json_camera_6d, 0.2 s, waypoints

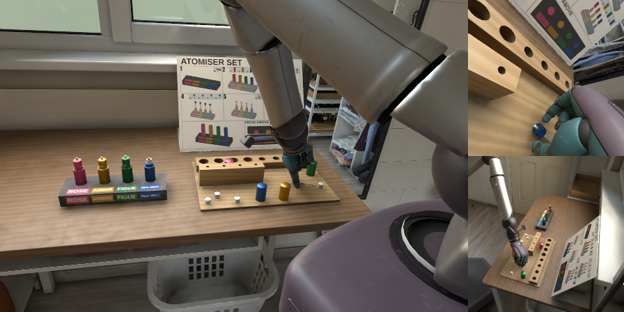R 167 61 862, 25 88 40, 15 -44 89, 17, tips 15 24 125, 15 69 126, 7 43 74, -10 40 66, -21 39 60. Camera 479, 7 -88 -47
{"arm": {"position": [0.167, 0.061, 0.862], "rotation": [-0.957, 0.162, 0.238, 0.146, -0.440, 0.886], "gripper": 0.017, "thumb": [0.015, 0.024, 0.125], "index": [0.015, 0.069, 0.126], "middle": [0.007, 0.043, 0.074], "ring": [-0.010, 0.040, 0.066], "little": [-0.021, 0.039, 0.060]}}

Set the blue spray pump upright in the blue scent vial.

{"arm": {"position": [0.167, 0.064, 0.864], "rotation": [-0.958, 0.161, 0.238, 0.145, -0.442, 0.885], "gripper": 0.017, "thumb": [0.015, 0.024, 0.125], "index": [0.014, 0.070, 0.126], "middle": [0.007, 0.043, 0.074], "ring": [-0.010, 0.040, 0.065], "little": [-0.021, 0.039, 0.059]}}
